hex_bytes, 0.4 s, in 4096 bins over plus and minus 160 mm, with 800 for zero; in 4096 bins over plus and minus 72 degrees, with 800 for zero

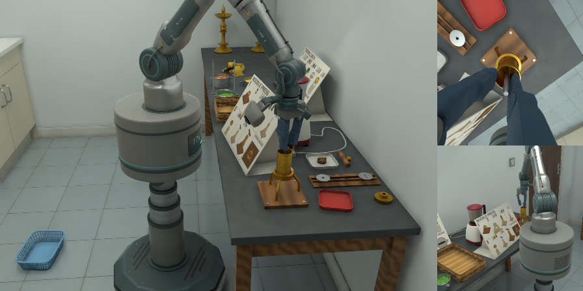R 214 624 1231, 0 100 1, -82 0 -57, 23. Base. Camera 825, 0 45 89, 100 1 0

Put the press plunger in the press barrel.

7FB80E7E6800800800BB5800800800
